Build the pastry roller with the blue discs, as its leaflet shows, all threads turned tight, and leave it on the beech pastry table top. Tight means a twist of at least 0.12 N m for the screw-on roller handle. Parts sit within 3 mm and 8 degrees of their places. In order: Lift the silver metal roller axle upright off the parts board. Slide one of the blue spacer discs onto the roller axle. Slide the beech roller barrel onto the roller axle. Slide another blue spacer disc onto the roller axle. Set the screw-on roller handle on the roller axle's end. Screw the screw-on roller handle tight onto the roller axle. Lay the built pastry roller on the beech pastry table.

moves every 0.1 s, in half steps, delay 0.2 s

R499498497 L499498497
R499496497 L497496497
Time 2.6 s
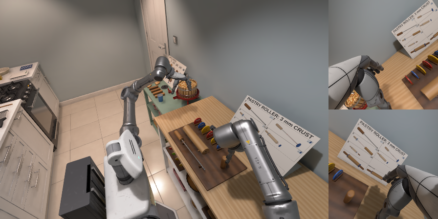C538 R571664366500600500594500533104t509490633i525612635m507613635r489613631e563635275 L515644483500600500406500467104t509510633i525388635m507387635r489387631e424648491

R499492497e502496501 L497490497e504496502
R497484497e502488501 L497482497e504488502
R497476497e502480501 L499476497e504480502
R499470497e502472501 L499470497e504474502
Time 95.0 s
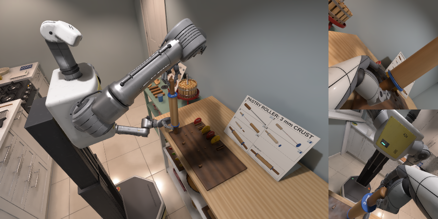C538 R500611457499600500402499481023t515530634i526569635m507568635r489546560e516536385 L500702458568499427427502432024t515473634i525432635m506431635r489432632e368680457

R499500497503606502500t498522493 Lt496467488
R500500496503606502500t498522493e498460413 Lt496467488
R499500497503606502500t498522493 Lt496467488
R498500496502606501500t498522493 Lt496467488
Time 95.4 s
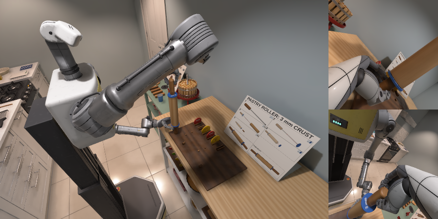C538 R501611457500600501422499563023t515530634i526569635m507568635r489546560e517529366 L500702458568499427427502432024t515473634i525432635m506431635r489432632e368680457

R498500496503596499500t498522493 Lt496467488
R499500497503558499500t498522493 Lt496467488
Rt498522493 Lt496467488
Rt498519494i498491497m499492497 Lt496467488
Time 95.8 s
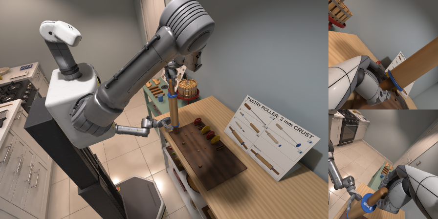C538 R500611456500600502465498594023t515530634i526569635m507568635r489546560e511517358 L500702458568499427427502432024t515472634i526432635m506431635r489432632e369680457

R500500500t497515496i499492498m499493498 Lt496467488
Rt498511497i499494498m500495498 Lt496467488
Rt499503500i500498500m500499500 Lt496467488
R498500499500502500500t500499500i499500500m501500500 Lt496467488
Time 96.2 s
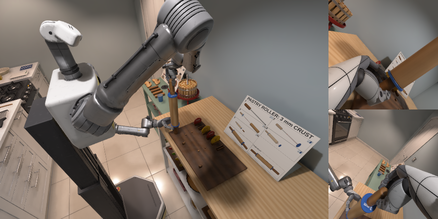C538 R501611456500600502466498594023t515530634i526570635m507569636r489546560e511517358 L500702458568499427427502432024t515473634i525432635m506431635r489432631e368680457

R498500499i500501500m500501500 Lt496467488
Lt496467488
Rt500500499i500501500m500501500 Lt496467488
Rt500497500i500504500m500503500 Lt496467488
Rm500504500 Lt496467488
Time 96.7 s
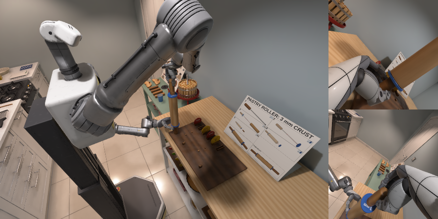C538 R501611456500600502467498594027t515528634i526571636m507570636r489546560e511517358 L500702458568499427427502432024t515473634i525432635m506432635r489432631e369680457

Rm500503499 Lt496467488
Rt500501500m500503500r500498504 Lt496467488
R498500499500490500500t500499500i500501500m500503500r500497507 Lt496467488
R498500499500452500500t499497500i500504500m500505500r500497507 Lt496467488
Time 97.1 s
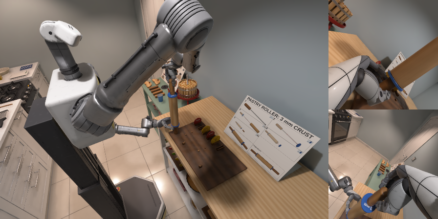C538 R500611456500600502466498594033t514526634i526575636m507575635r489545562e511517358 L500702458568499427427502432024t515473634i525432635m506431635r489432631e368680457

R498498499500416500500t499495500i500506500m500506500r500499506 Lt496467488
R500500500500400500500r500500504 Lt496467488
R500500500500396500500r500501503 Lt496467488
R497500501500394500500 Lt496467488
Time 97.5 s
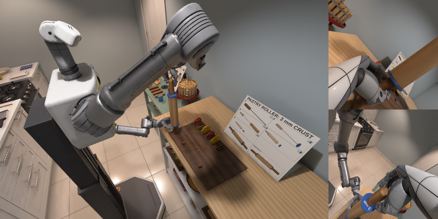C538 R500611456500600503425498566043t514522634i526580636m507580636r489543569e517527363 L500702458568500427427502432024t515473634i525432635m506432635r489432631e369680457

R497498501497394501500r500500501e497540596 Lt496467488r500505498
R498498499497396501500 Lt496467488
R498500499498396499500 Lt496467488
R498500499497396498500e467522596 Lt496467488
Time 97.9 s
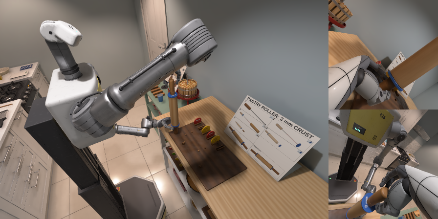C538 R501611456498600502400498495044t514521634i526581636m507581636r489543571e518536380 L500702458568499427427502432024t515473634i525432635m506432635r489432631e369680457

R498498499497396498500 Lt496467488
R496498500497394498500 Lt496467488r500504499
R497498498498394499500e456494567 Lt496467488
R499498497499396497500 Lt496467488
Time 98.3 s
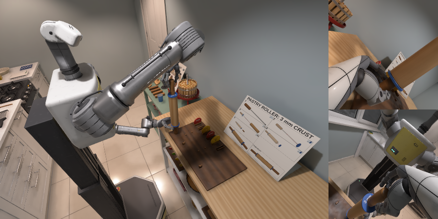C538 R500611456497600500439498420044t514521634i526581636m507581636r489543571e512540397 L500702458568499427427502432024t515473634i525432635m506431635r489432631e368680457

R499498497499396497500e453470540 Lt496467488r500505499
R498498499498396496500e446452529 Lt496467488
R499496497498396496500 Lt496467488
R498496496499396497500e470454496 Lt496467488r500506498
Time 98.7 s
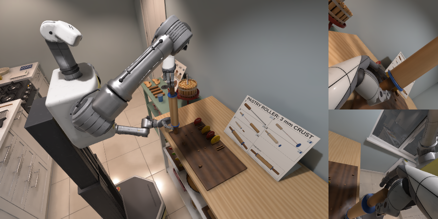C538 R501611456498600499501499400044t514521634i526581636m507581636r489543571e502533405 L500702458568499427427502432024t515473634i525432635m506432635r489432632e368680457

R499498497501394498500 Lt496467488m500510496
R499498497501394498500 Lt496467488
R502496497499396497500 Lt496467488
R499496497499396497500 Lt496467488
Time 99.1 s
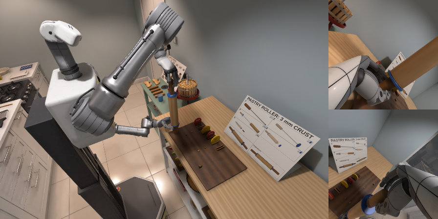C538 R501611456500600498571499429044t514521634i526581636m507581636r489543571e499524401 L500702458568499427427502432024t515473634i525432635m507432635r489432632e369680457

R499496497500396500500 Lt496467488
R499498497500396500500 Lt496467488
R499498497502396501500 Lt496467488
R498498496502396501500 Lt496467488
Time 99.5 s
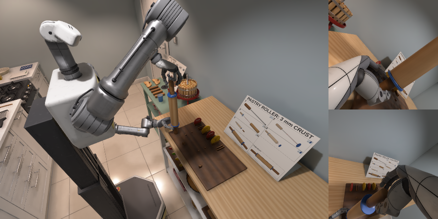C538 R501611457502600498600498498044t514521634i526581636m507581636r489543571e503519388 L500702458568499427427502432024t515473634i526432635m507432635r489432632e369680457

R498498496502394501500 Lt496467488
R498498496503396499500e553530394 Lt496467488
R499498497502398501500t500502500i500498500m500498500 Lt496467488
R498498496502402501500t500505499i499497499m500497499 Lt496467488
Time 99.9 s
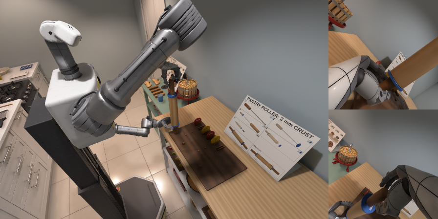C538 R501611457503600499573499568044t514521634i526581636m507581636r489543571e513523368 L500702458568499427427502432024t515473634i526432635m507432635r489432631e369680457

R499498497503408502500t500502500i500498500m500498500 Lt496467488
R501498498503438502500i500499500 Lt496467488
R502498501503474502500 Lt496467488
Lt496467488
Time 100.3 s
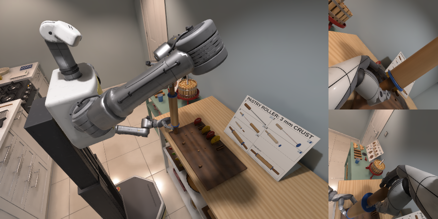C538 R501611456503600501520498598039t514523634i526579635m507579635r489543571e522534353 L500702458568500427427502432024t515473634i526432635m507432635r489432631e368680457

Lt496467488
Lt497467488
Lt497467488
R498498499499500502500 Lt497467488
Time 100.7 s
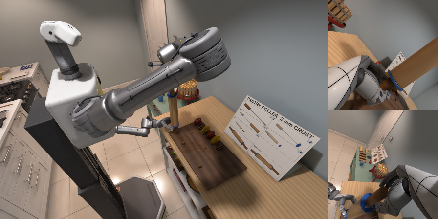C538 R501611457502600502518498598040t514523634i526579635m507579636r489543571e522535353 L500702458568499427427502432024t515473634i526432635m507432635r489432631e368680457

R495496501498500503500 Lt497467488
R492496502496500502500e498496508 Lt497467488
Lt497467488
R497498501 Lt497467488
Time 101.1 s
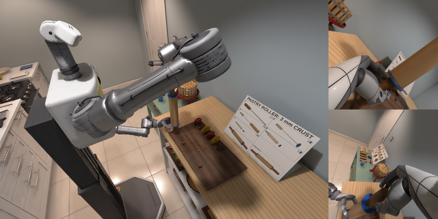C538 R500611457500600500518500598040t514523634i526579635m507579636r489543571e522535353 L500702458568499427427502432024t515473634i526432635m507432635r489432631e368680457

Lt497467488
Rt500503500i500497500m500497500 Lt497467488
Rt501505500i500495500m500494500 Lt497467488
Ri500495500 Lt497467488r499505498
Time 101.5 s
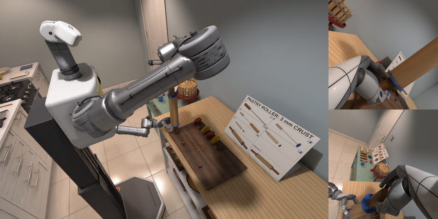C538 R500611457500600500518500598037t514524634i526577635m507577636r489543571e522535354 L500702458568499427427502432024t515473634i526432635m507432635r489432631e368680457

Rt501505500i500495500m500494500 Lt497467488
Rt501504500i500495500m500494500 Lt497467488
Rt501504500i500495500m500494500 Lt497467488r500505499
Rt500499500i500495500m500499499 Lt497467488
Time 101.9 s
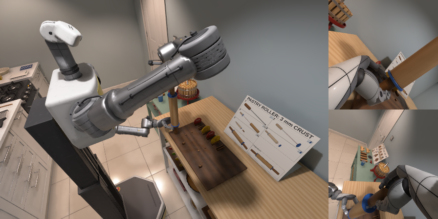C538 R500611457500600500518500598027t515528634i526571635m507571636r489543571e522535354 L500702458568499427427502432024t515473634i526432635m507432635r488432631e368680457

Ri500495500 Lt497467488
Rt501505499i499499500m499496499 Lt497467488
Rt501513497i499497498m499493498r500500498 Lt497467488
Rt502517496i499496498m499492498r500500497 Lt497467488
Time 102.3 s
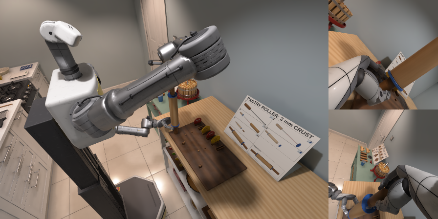C538 R500611457500600500518500598026t515527635i526568636m507570635r489543571e522535354 L500702458568499427427502432024t515473634i526432635m507432635r489432632e368680457

Rt501515496r500500497 Lt497467488r500506498
R498498499500514500500t501514497i499495499r500500497 Lt497467488
R498498499500548500500t501514497m500492497r500500497 Lt497467488
R496498500500578500500t501515496i499494498r500500497 Lt497467488
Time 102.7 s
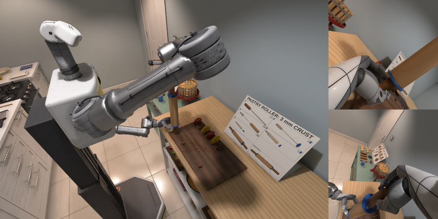C538 R500611457500600500521500598024t515529634i526568635m506569636r489543568e521534354 L500702458568499427427502432024t515473634i526432635m507432635r489432631e368680457

R495500501500594500500t501517496i499493498m500491497r500500497 Lt497467488
R499498502499602497500t501518495m500490496r500501497e445444593 Lt497467488
R500498500499606497500t501519495r500501497 Lt497467488
R498498499499606497500t501518495 Lt497467488
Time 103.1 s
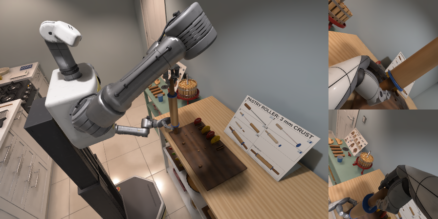C538 R500611457499600500576501565023t515529634i526568635m507569635r489544564e512521368 L500702458568499427427502432024t515473634i526432635m507432635r489432631e369680457

R498498499497604498500t501518495r500501498e447486601 Lt497467488
R499500497497604498500t501518495 Lt497467488
R497498498498606499500t501518495r500501499 Lt497467488
R497498498498604499500t501518495r500502499 Lt497467488
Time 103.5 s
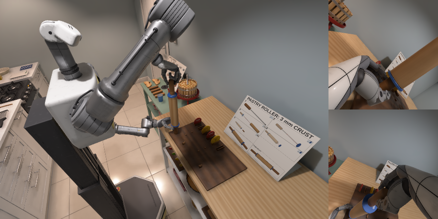C538 R500611457500600501600500494023t515529634i526568635m507569635r489545561e502517388 L500702458568499427427502432024t515473634i526432635m507432635r489432631e369680457

R499500497498604499500t501518495e479528564 Lt497467488
R499500497500604500500t501518495 Lt497467488
R498498496500604500500t501518495 Lt497467488
R498498496499604502500t501518495 Lt497467488
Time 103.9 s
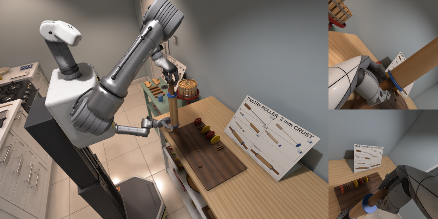C538 R500611457500600501568500426023t515529634i526568635m507569635r489547560e498523401 L500702458568499427427502432024t515473634i526432635m507432635r489432631e369680457

R498500496499604502500t501518495e514540520 Lt497467488
R499498497500604500500t501518495 Lt497467488
R498498499502604501500t500518495 Lt497467488
R499500497502604501500t500518495 Lt497467488
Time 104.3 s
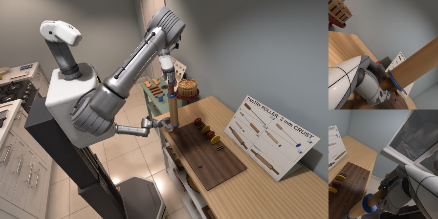C538 R500611457501600500497500400023t515529634i526568635m507569635r489547560e501531405 L500702458568499427427502432024t515473634i526432635m507432635r489432631e368680457

R500500496501604503500t500518495e539520465 Lt497467488r501505498
R499498495501604503500t500518495 Lt497467488
R498498496502604501500t500518495 Lt497467488
R498500499503606502500t500518495 Lt497467488
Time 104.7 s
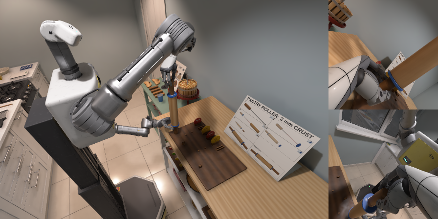C538 R500611457501600499429500430023t515529634i526568635m507569635r489547560e508535399 L500702458568499427427502432024t515473634i526432635m507432635r489432631e368680457

R499498497503606502500t500518495e532484419 Lt497467488
R499498497503604502500t500518495 Lt497467488
R499498497503604502500t500518495 Lt497467488r500504499
R499498497503606502500t500518495 Lt497467488
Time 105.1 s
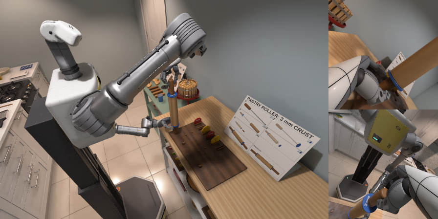C538 R499611457501600499400501499023t515529634i526568635m507569635r489547560e514531383 L500702458568499427427502432024t515473634i526432635m507432635r490432631e368680457

R501498498503606499500t500518495e498458417 Lt497467488
R498498499503604499500t500518495 Lt497467488r500505499
R498498499503604499500t500518495m500489496 Lt497467488
R498498499503598499500t500518495 Lt497467488
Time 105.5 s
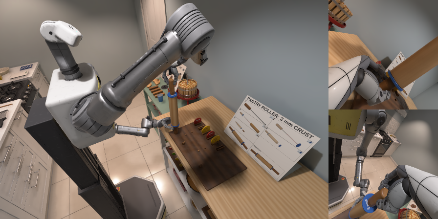C538 R500611457500600499434501575023t515529634i526568635m507569635r489547560e513522366 L500702458568499427427502432024t515472634i526432635m507431635r489431632e368680457

R498498499503562499500t500518495 Lt497467488r500506498
Rt500518495 Lt497467488
R500498500503504499500t500518495 Lt497467488
Rt500518495 Lt497467488
